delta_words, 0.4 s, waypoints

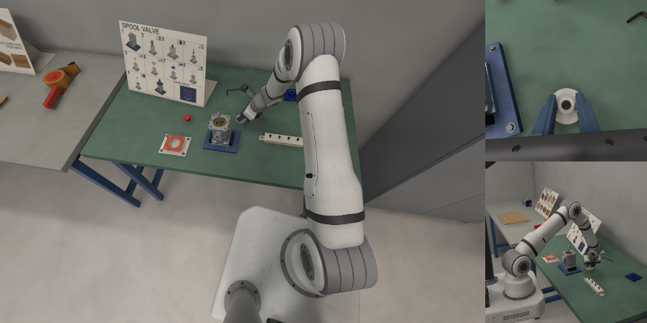R -8 741 638, -52 82 24, 43 1 90, 25. Camera 767, 0 88 47, 100 0 0

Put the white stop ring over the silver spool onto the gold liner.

R up 5 close 25
